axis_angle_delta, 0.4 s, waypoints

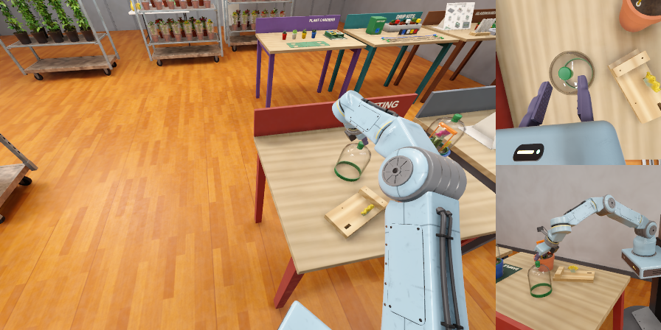R 731 275 202, 48 -39 -79, -63 -78 0, 42. Base. Camera 2 236 680, 54 44 -72, 63 -77 0

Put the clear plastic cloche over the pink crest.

position: 0.0 1.0 -0.4; rotation: -0.58 -0.60 0.55 2.4
base: 0.0 0.0 0.0
